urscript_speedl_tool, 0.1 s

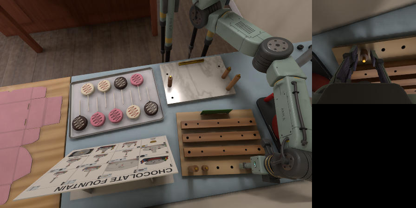R 337 650 10, 0 100 0, -99 0 11, 35. Base. Camera 694, -3 92 40, 100 4 0

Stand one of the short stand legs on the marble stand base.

speedl(in_tool([0.000, 0.000, 0.000, 0.00, 0.00, 0.00]), a=5)
rq_move(255)
set_base([0.000, 0.000, 0.00])
